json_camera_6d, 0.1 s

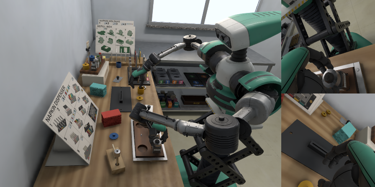R -26 -50 1284, -7 85 53, -99 -2 -10, 30, tips 15 24 124, 24 69 126, 6 69 125, -10 40 66, -22 39 59. L 79 231 909, -6 85 53, -91 18 -39, 34, tips 17 -22 124, 24 -71 125, 5 -71 125, -10 -43 56, -22 -42 51. Base. Camera 751, 7 -85 -53
{"right": {"position": [-0.026, -0.050, 1.284], "rotation": [0.072, 0.532, -0.844, -0.995, -0.021, -0.098], "gripper": 0.030, "thumb": [0.015, 0.024, 0.124], "index": [0.024, 0.069, 0.126], "middle": [0.006, 0.069, 0.125], "ring": [-0.010, 0.040, 0.066], "little": [-0.022, 0.039, 0.059]}, "left": {"position": [0.079, 0.231, 0.909], "rotation": [0.420, 0.500, -0.758, -0.906, 0.176, -0.386], "gripper": 0.034, "thumb": [0.017, -0.022, 0.124], "index": [0.024, -0.071, 0.125], "middle": [0.005, -0.071, 0.125], "ring": [-0.010, -0.043, 0.056], "little": [-0.022, -0.042, 0.051]}, "base": [0.000, 0.000, 0.000]}

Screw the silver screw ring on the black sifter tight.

{"right": {"position": [-0.026, -0.050, 1.284], "rotation": [0.072, 0.532, -0.844, -0.995, -0.021, -0.098], "gripper": 0.030, "thumb": [0.015, 0.024, 0.124], "index": [0.024, 0.069, 0.126], "middle": [0.006, 0.069, 0.125], "ring": [-0.010, 0.040, 0.066], "little": [-0.021, 0.039, 0.059]}, "left": {"position": [0.079, 0.232, 0.909], "rotation": [0.416, 0.500, -0.760, -0.908, 0.174, -0.382], "gripper": 0.037, "thumb": [0.016, -0.020, 0.124], "index": [0.024, -0.074, 0.125], "middle": [0.005, -0.072, 0.125], "ring": [-0.010, -0.043, 0.056], "little": [-0.021, -0.041, 0.052]}, "base": [0.000, 0.000, 0.000]}
